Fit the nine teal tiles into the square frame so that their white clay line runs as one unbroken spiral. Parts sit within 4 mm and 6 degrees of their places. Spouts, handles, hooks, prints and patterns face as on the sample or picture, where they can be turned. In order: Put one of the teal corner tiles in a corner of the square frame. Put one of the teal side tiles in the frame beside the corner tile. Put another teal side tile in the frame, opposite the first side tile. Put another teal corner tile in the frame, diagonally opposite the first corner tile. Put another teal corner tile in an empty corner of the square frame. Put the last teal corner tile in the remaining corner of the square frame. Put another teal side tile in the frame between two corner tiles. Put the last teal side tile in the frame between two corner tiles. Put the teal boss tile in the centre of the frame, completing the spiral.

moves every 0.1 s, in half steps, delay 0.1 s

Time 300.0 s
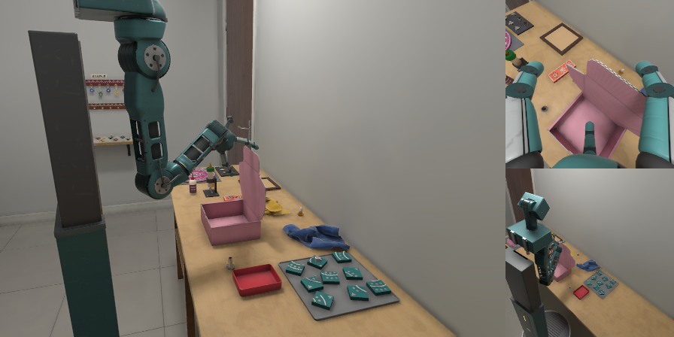C517 R486580565545565561558531425148t500416653i573542653m427542653e430577473

hold
R503484492499502512500t500506500i495497500m505497500
R508460481501502530500t500512500i490494500m510494500
R517436460497504542500i490494500m510494500
R524424436489504546500t500509500i491495500m509495500
R540424421483502534500t500506500i491495500m509495500
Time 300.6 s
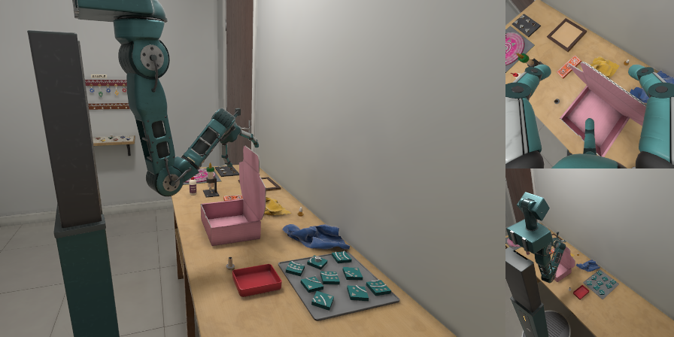C517 R488570559531574559548541423129t500427653i563536653m437536653e436577478

R561432413479498515500t500505500i491495500m509495500
R577442410485500494500t500505500i491495500m509495500
R588450413496502478500t500507500i491495500m509495500
R587464417504502461500t500508500i491495500m510495500
R585478421504502446500t500508500i490495500m510494500
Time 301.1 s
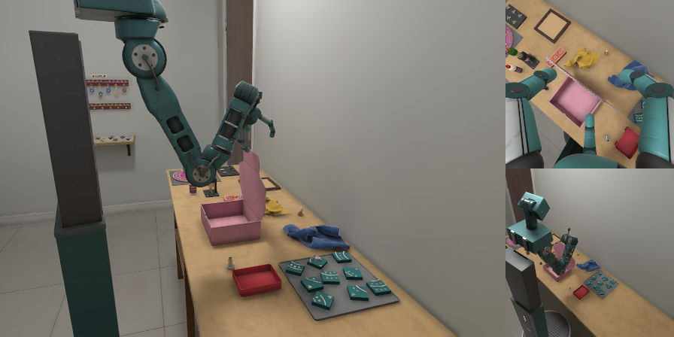C517 R506555536532579552548534419103t500437653i550529653m450529653e461571483

R576492429499500437500t500508500i490494500m510494500
R567504438488498432500t500508500i490494500m510494500
R560514445476496431500t500508500i496497500m504497500
R555520448466498434500t500508500i495497500m504498500
R550522448460498436500t500511500
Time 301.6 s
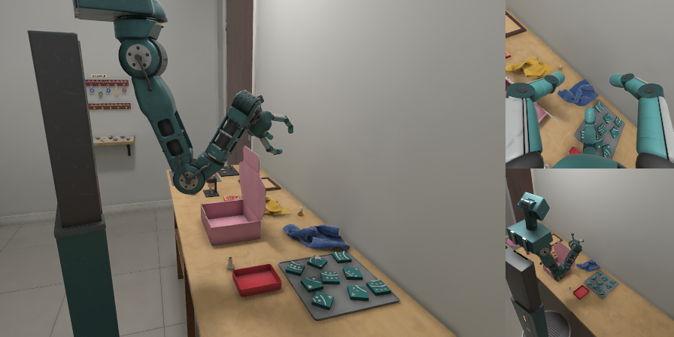C517 R526554518570554547559494419076t500449653i538522653m462522653e456573475

R547520445453498439500t500503499i493496498m507496498
R544514446447496444500t500512498i482490495m518490495
R543510444440492449500t500503500i501500500m500500499
R541508446437488454500m495503501
R543506447433486459500
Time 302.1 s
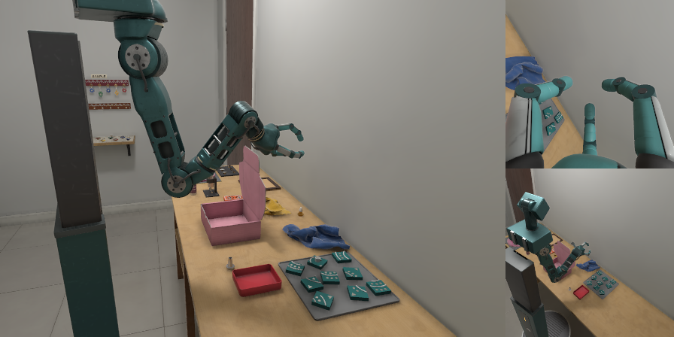C517 R539558503590530532544433440054t500461652i528516651m472516651e448575473

R546502447430486464500
R549498446427486467500
R548496448427486474500
R549496449425484480500
R551496450422484488500
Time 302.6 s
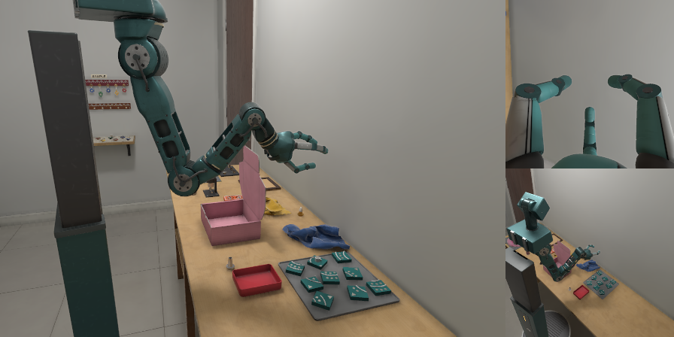C517 R551558489593522529523403501066t500459653i536521653m464521652e453574473

R552496449422484495500
R552494452422482503500
R552494452424482509500
R556498454424484519500
R561502453427486529500
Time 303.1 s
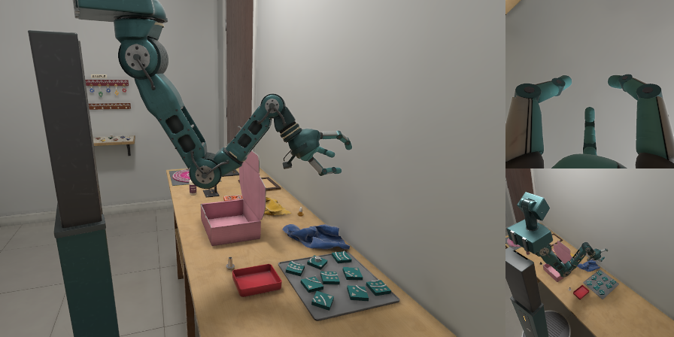C517 R565557475588541523517428567066t500459653i536521653m464521652e468568473

R558504458434490536500
R551504460442492542500
R539502469455494539500
R528498476467496533500
R513496485479498519500
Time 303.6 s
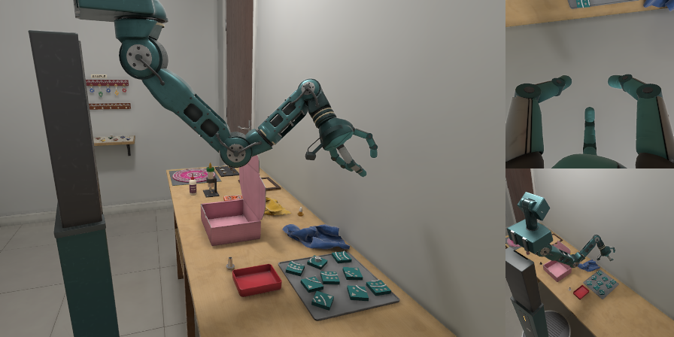C517 R578559464567574500524478594066t500459653i536521653m464521652e489553477

hold
R498500499499500502500
hold
hold
R502502501
R502510501e499510502
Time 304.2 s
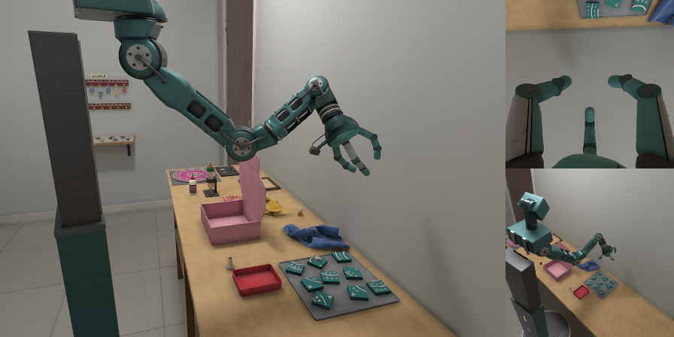C517 R578559463562578496525486596066t500459653i536521653m464521652e493549478

R500518500e500520500
R498528499e500530500
R500534500e500536500
R500544500e499542502
R500550500e497546500
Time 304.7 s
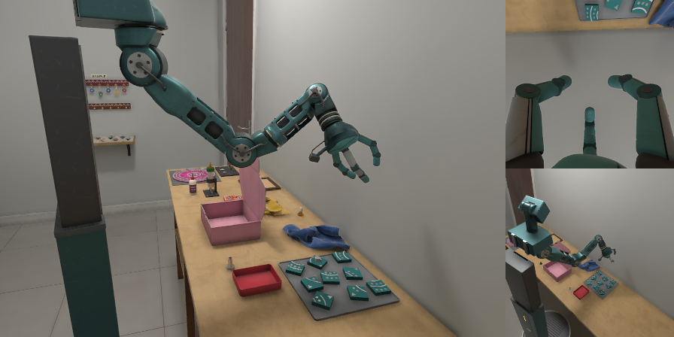C517 R579565463562578496525485596066t500459653i536521653m464521652e493554478

R500552500e497548500
R500548500e497546500
R500544500e499544502
R500542500e499544502
R500542500e499544502
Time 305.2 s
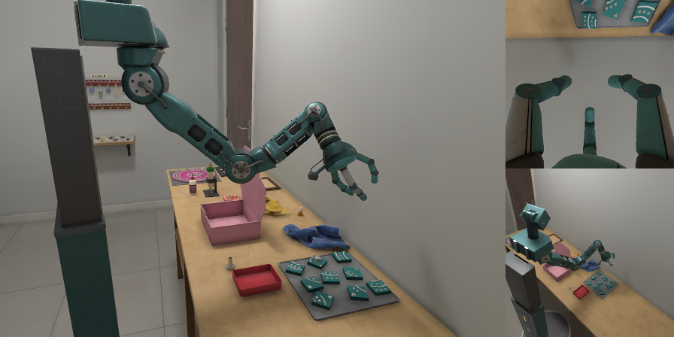C517 R579578463562578496525485596066t500459653i536521653m464521652e493567478

R500542500e499544502
R500544500e499544502
R500542500e499544502
R500544500e499544502
R500542500e500544500
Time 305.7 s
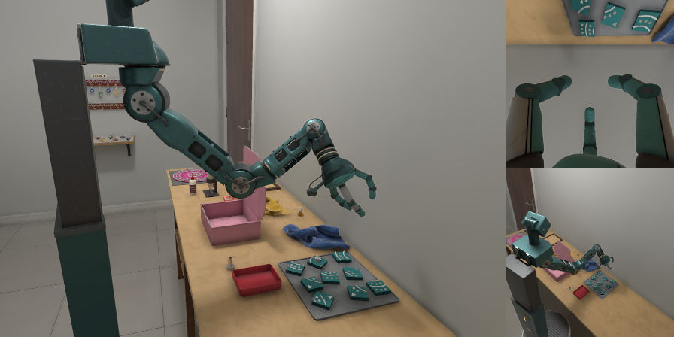C517 R579589463562578496525485596066t500459653i536521653m464521652e492578478

R500544500e499544502
R500540500e500542500
R500542500e499542502
R500540500e499542502
R500542500e499542502
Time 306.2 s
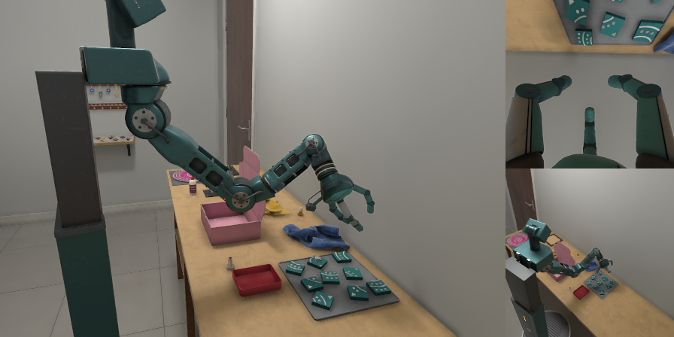C517 R579601463562578496525485596066t500459653i536521653m464521652e493590478

R500542500e499542502
R500542500e499542502
R499540502e500542500
R499540502e500542500
R500540500e500542500
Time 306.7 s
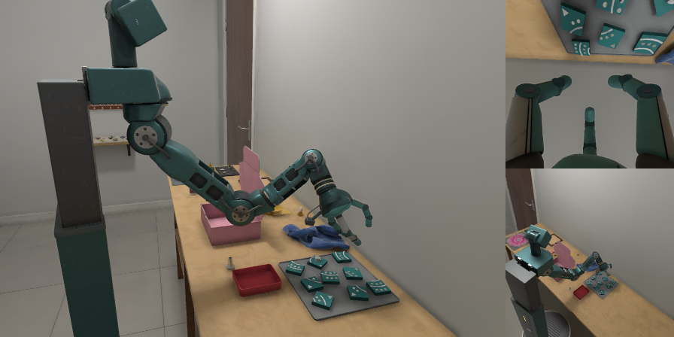C517 R579612463562578496525485596066t500459653i536521653m464521652e492601478

R500542500e500542500
R500542500e500542500
R500540500e500542500
R500534500e504540501
R500524500e504532501
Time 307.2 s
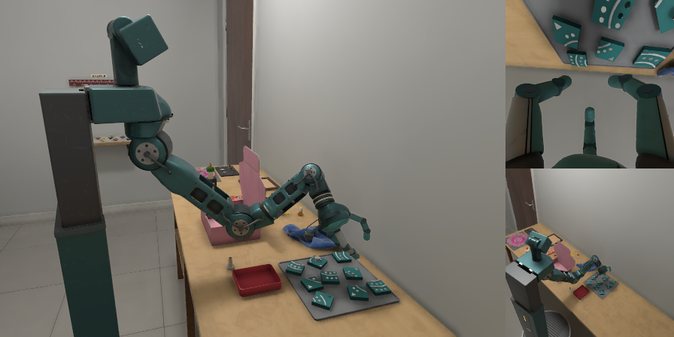C517 R579623463562578496525485596066t500459653i536521653m464521652e493612478

R500514500e502520501
hold
hold
hold
hold
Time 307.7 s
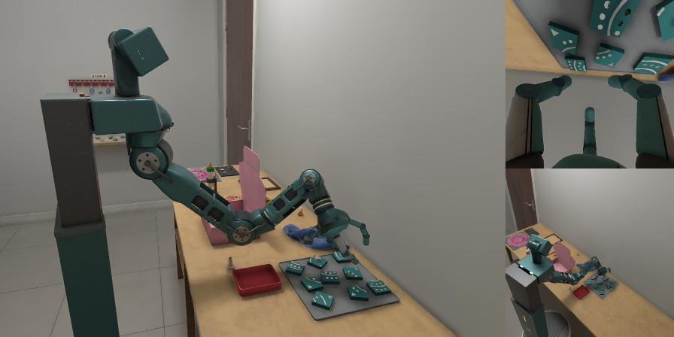C517 R579626463562578496525485596066t500459653i536521653m464521652e493616478

R520518520511510495500
R537534537520520492500
R533548533525526493500
R519552518524524495500
R507540507514516498500
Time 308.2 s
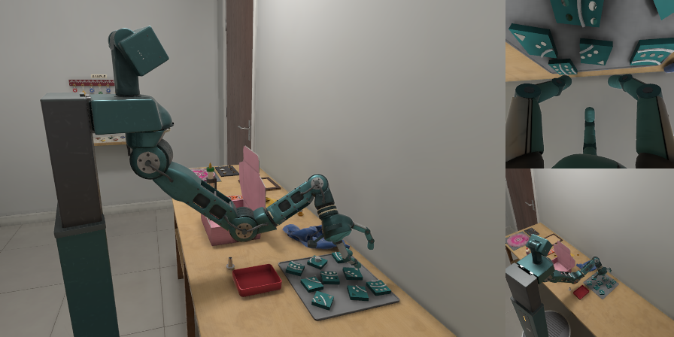C517 R585634469565576497537471588066t500459653i536521653m464521652e495614480

R502520501506506499500
R500508500
hold
hold
hold
R498512499
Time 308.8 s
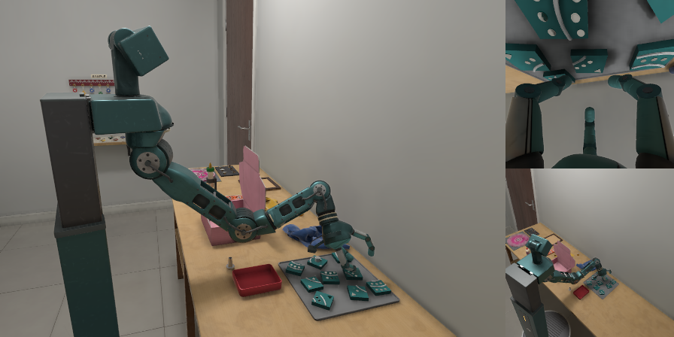C517 R585638469566575498541467585066t500459653i536521653m464521652e494615479

R498524499
R498532499
R500530500
R500522500
R500512500
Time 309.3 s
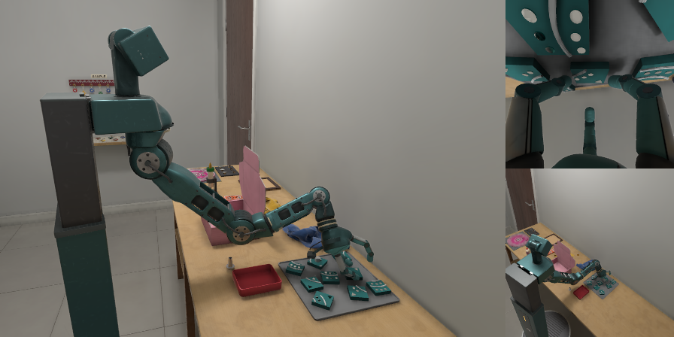C517 R585644469566575498541467585066t500459653i536521653m464521652e493617479

R500506500
hold
Rt500503500i497499500m502499500
Rt500509500i493496500m507496500
Rt500502500i498499500m501499500
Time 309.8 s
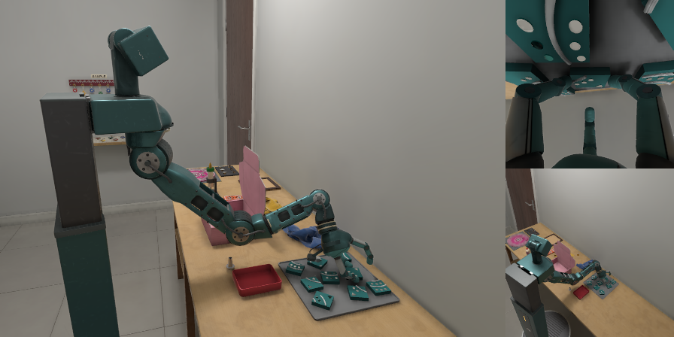C517 R585645469566575498541467585064t500461653i535520653m465520652e492617479

Rt500506498i493496498m507496498
Rt500510496i486492495m513493496
Rt500517494i478488491m520488492
R500498500i480488492m516491494
R500488500t500517495i478488492m511494496
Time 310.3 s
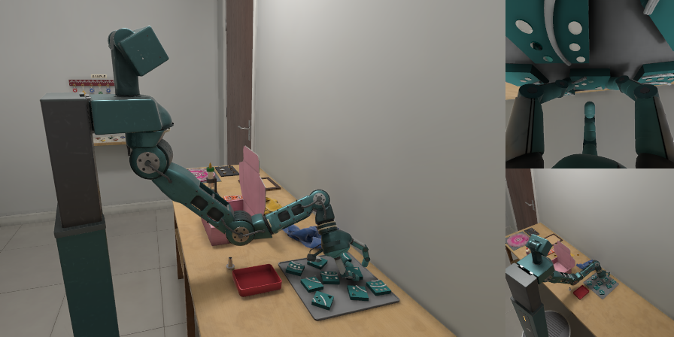C517 R585645469566575498541467585044t500465652i531518652m482511647e492617479

R500476500m504498499
R500462500
R500458500
R500472500
hold
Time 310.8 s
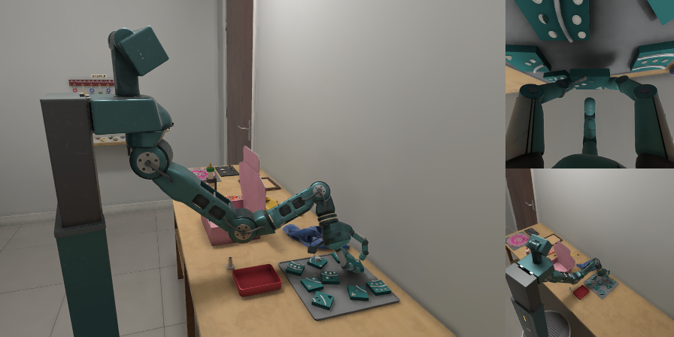C517 R585638469566575498541467585039t500465652i531518652m488507645e494615479

R500498500
hold
R500494500498498499500
R499464502491492499500
R499430504482484497500
R500398507475478494500
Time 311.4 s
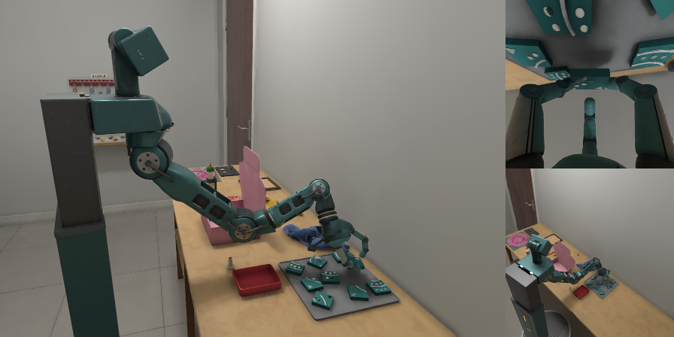C517 R585635469566575497539469587039t500465652i531518652m488507645e495614480

R499380509469474495500
R497370508468476497500
R494368508468478499500
R494368508469482502500
R494368508469484505500
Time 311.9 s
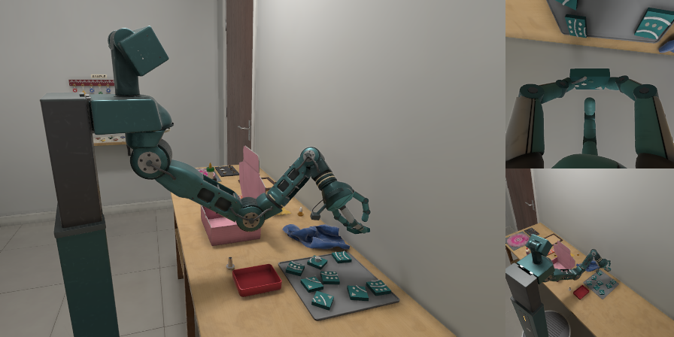C517 R584603471569572492518493598039t500465652i531518652m488507645e500606485

R494366508470488508500
R493366507472492512500
R489366509471496516500
R486368509472500519500
R482368512475502521500
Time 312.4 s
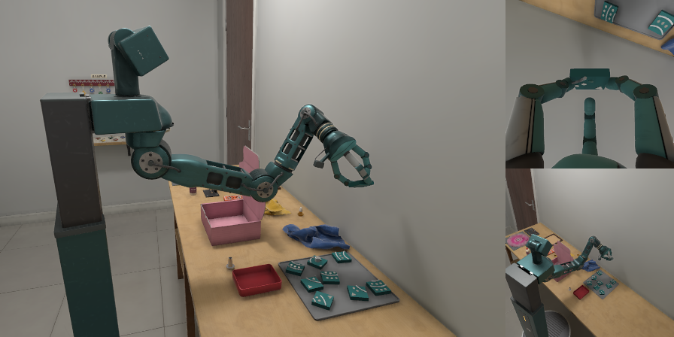C517 R582568472564574479508521598039t500465652i531518652m488507645e510582492

R479370512475504524500
R471380513474506526500
R463396513472506524500
R459422515475506524500
R465448514480506520500
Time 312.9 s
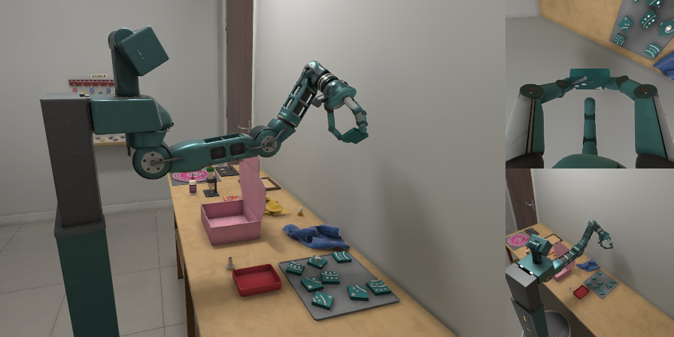C517 R575536475545579458504545589039t500466652i531518652m488507645e510549501

R480474508489504512500
R493492503496502505500
hold
hold
hold
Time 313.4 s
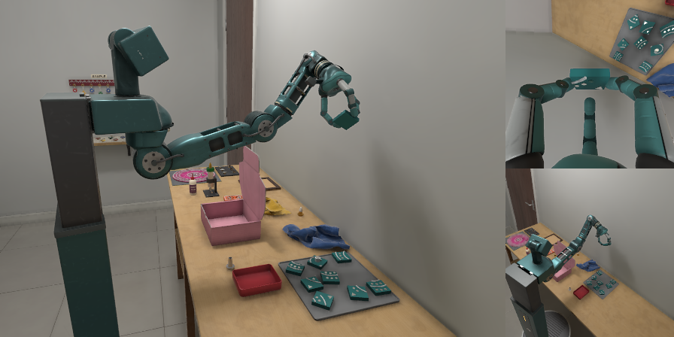C517 R570529476535579450502553585039t500466652i531518652m488507645e507540504

B500500504
B499500511
B497500520
B496500528
B496500536
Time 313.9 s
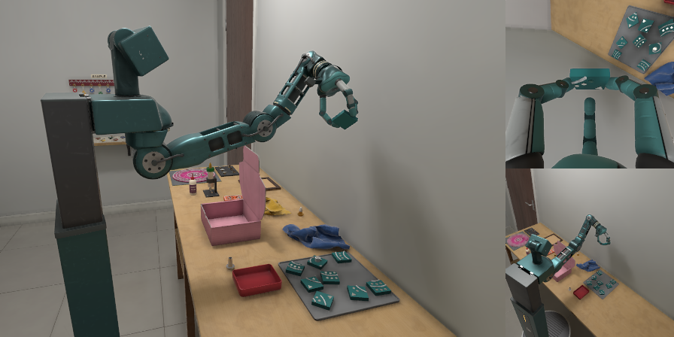C517 R569529481537579451499553585039t500466652i531518652m488507645e506541506

R497498503 B495500543
B494500550
B493500556
B492500562
B491499567
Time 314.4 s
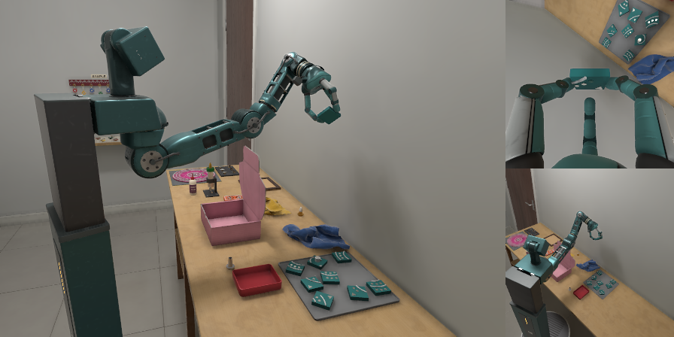C517 R562529505544579458486553583039t500466652i531518652m488507645e495540520

R498500501 B491499572
B491499576
R498500501 B490499579
B490499583
B489499585
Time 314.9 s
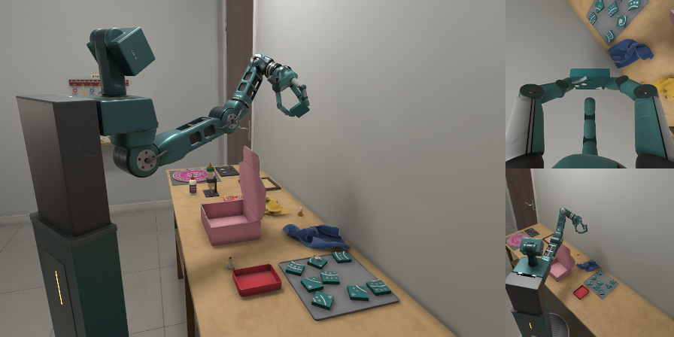C517 R541529541554579471464553577039t500466652i531518652m488507645e473540537

B489499585
B489499585
B490499585
B490499585
B490499582
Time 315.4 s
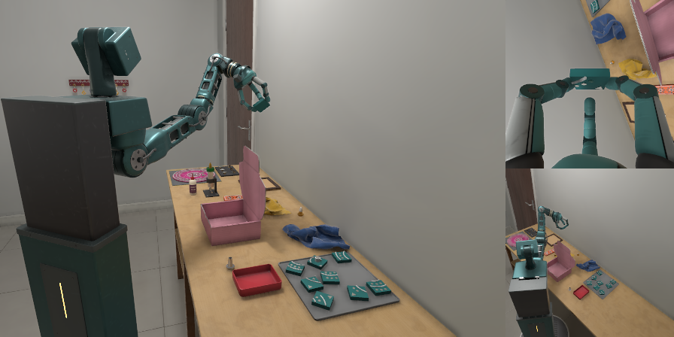C517 R506529573561579489442553562039t500466652i531518652m488507645e443540549

B490499579
B490499576
B491499572
B492499567
B493499561
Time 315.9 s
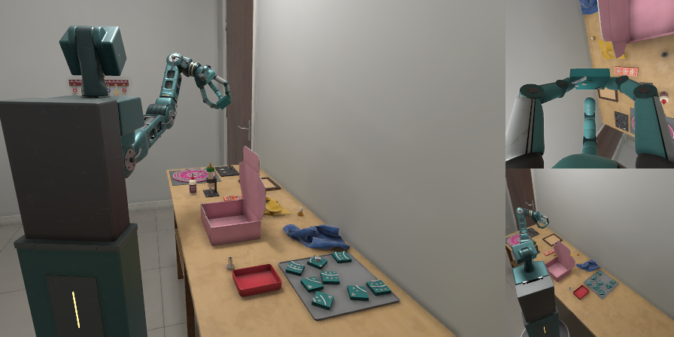C517 R467529593561579507427553543039t500466652i531518652m488507645e413540551

B493499555
R502500500 B494499549
B495499542
B496499534
R502500501 B497500527
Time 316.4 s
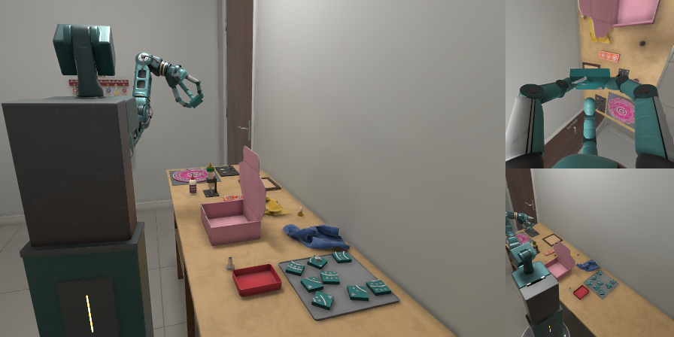C517 R437529599559579519420553527039t500466652i531518652m488507645e393540548

B498500519
R504500500 B499500511
B501500502
B507500491
B517499478
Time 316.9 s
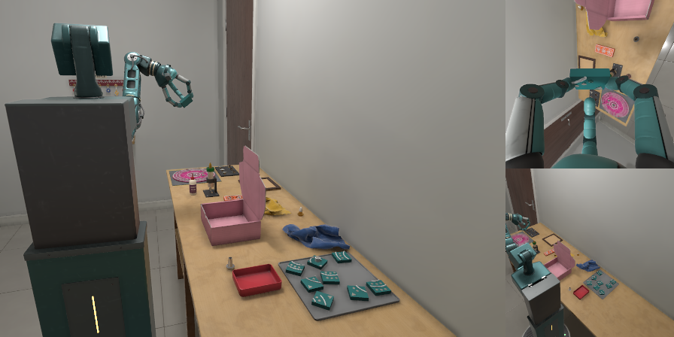C517 R429529600557579522418553522039t500466652i531518652m488507645e387541546

R502502505 B528499465
B538498455
R503506509 B546498445
B552497436
B556496429
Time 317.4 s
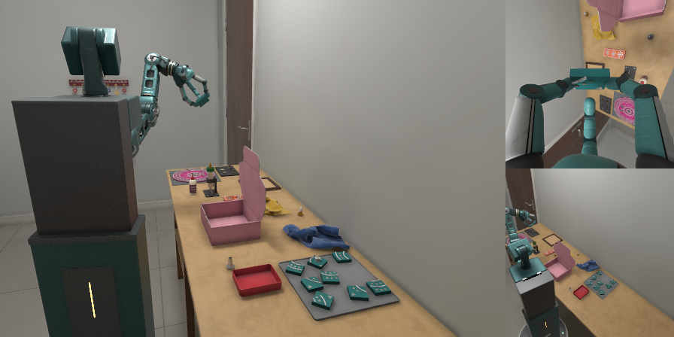C517 R448529610560579514422553534039t500466652i531518652m488507645e399541563

R504500499 B559496424
B561496424
B560496425
B557496427
B553496432
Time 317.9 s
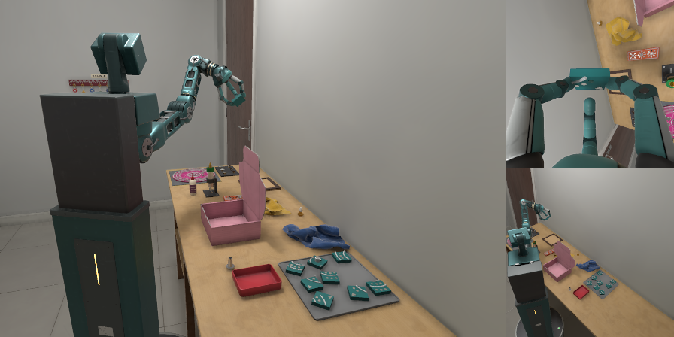C517 R489529623561579497434553554039t500466652i531518652m488507645e429541590

B547497440
B539497451
B530498462
R495496497 B520499476
R493496498 B510499489
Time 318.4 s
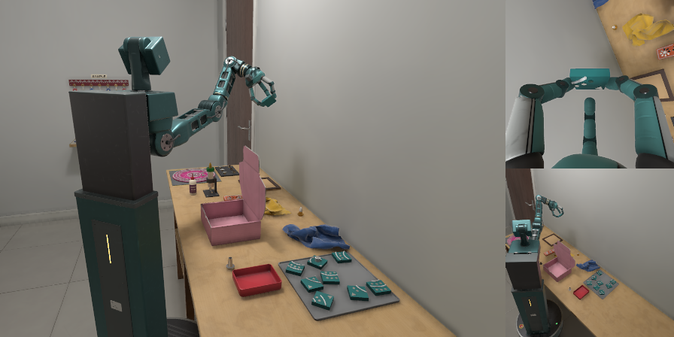C517 R522529624559579484447553566039t500466652i531518652m488507645e456541605

R491496498
hold
hold
hold
hold
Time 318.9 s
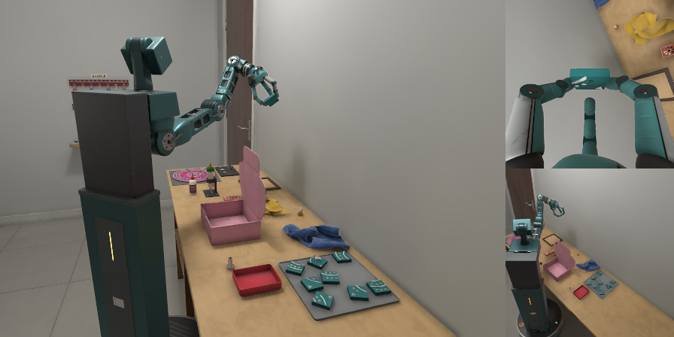C517 R523528624559579483448553567039t500466652i531518652m488507645e458541606

hold
hold
hold
hold
hold
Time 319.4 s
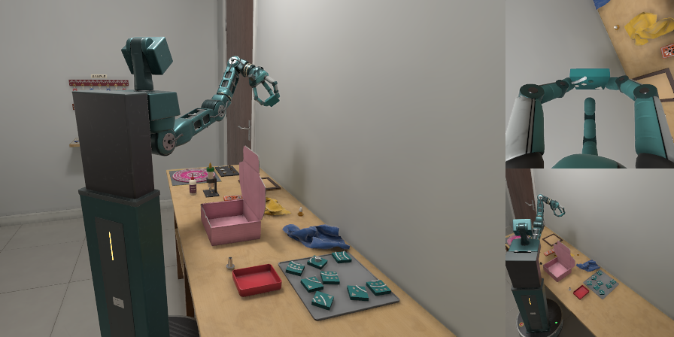C517 R524529624559579483449553567039t500466652i531518652m488507645e458541606

R486506533502490499500
R471512566506480500500
R455524593507474502500
R450536603507472504500
R452554605508470506500
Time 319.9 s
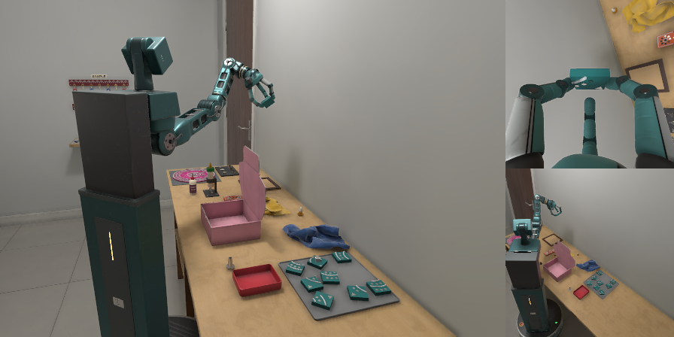C517 R518532638560580494439550561039t500466652i531518652m488507645e453541609

R458568601508470508500
R462582594509474510500
R464592587510476512500
R467602576508476514500i479487492m500500501
R469608569508478514500i479487492
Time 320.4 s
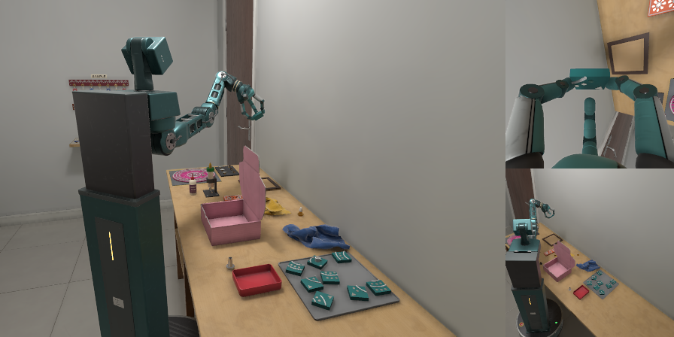C517 R506553664552584514422540547039t500466652i531518652m488507645e446549614

R477614558509480518500i479487492
R480618553508480521500i479487492
R483622544509480525500i479487492
R487624537511482526500i479487492
R492626531514482529500i479487492
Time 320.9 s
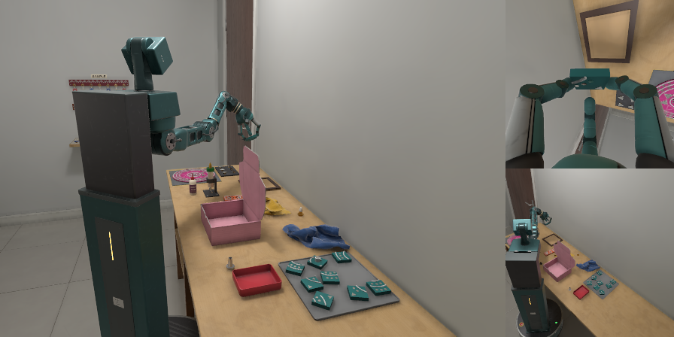C517 R500585679531590529408521534039t500466652i531518652m488507646e445566614

R493628527515482533500i479487492
R495630520518482536500i479486492
R498630515521484538500i479486492
R501624510523486539500i479486492
R502612506525488537500i479486492
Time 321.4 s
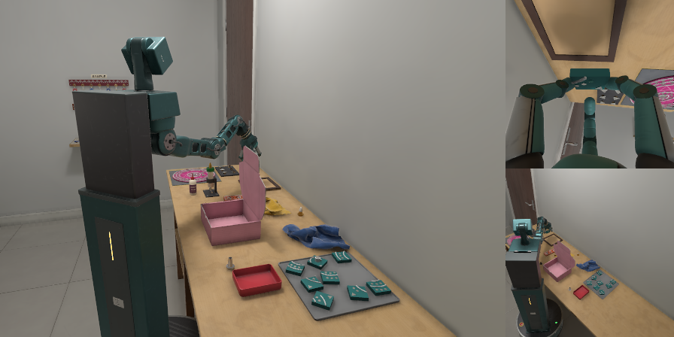C517 R497619686497589546403487520039t500465652i531518652m488507646e453584607

R504592501525492530500i480486492
R504568499521496523500i480486492
R502540499512498513500i480486492
R500520500i480486492
R500506500i480486492
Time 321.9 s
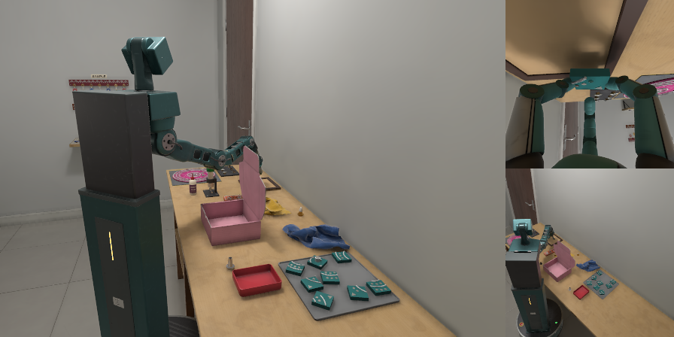C517 R497638686476577559408463510039t500465652i531518652m488507646e459594599

Ri480486492
Ri480486492
Ri480486492
Ri480486492
Ri480486492
Ri480486492
R497502505i480486492
R496504507498502501500i480486492
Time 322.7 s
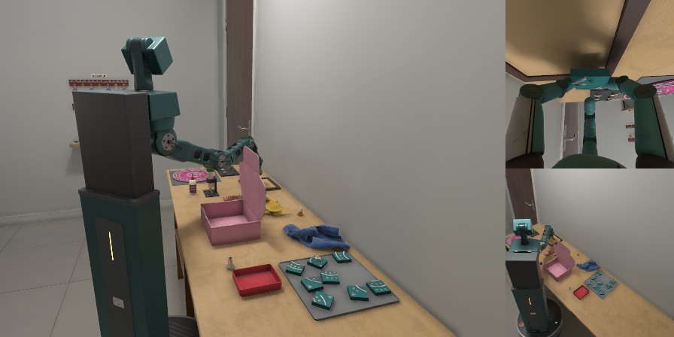C517 R497638686476577559407464510039t500465652i531518652m488507646e459595599

R497510505i480486492
R501514502500500500500i480486492
R500518500i480486492
R500518500i480486492
R498516501i480486492
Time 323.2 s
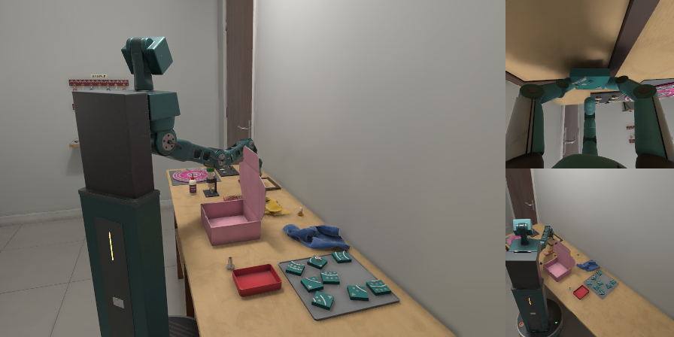C517 R497642687476578558408464511039t500465652i531518652m488507646e459593600

R496510501t500513496i484489494
R496504501t500504499i495496499
Rt500499500i501500500
Rt500499500m499501500
Rt500499500i501501500m498501501
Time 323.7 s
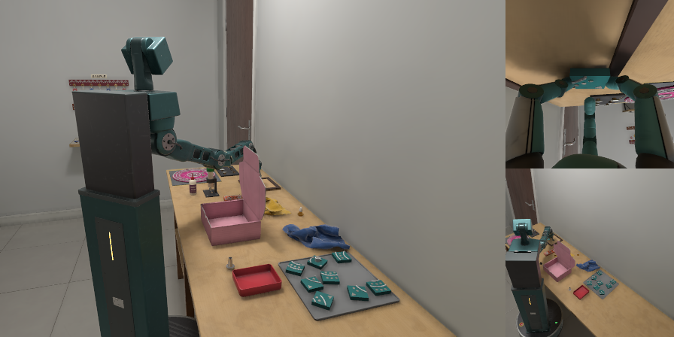C517 R496644687476578558408464511042t500464652i532519653m488507646e458594600

Rt500498500i501501500m497502501
Rt500496500i503502500m496502501
Rm497502500
Rt500498500i502501500m493504502
Rt500501500i499500500m486508504
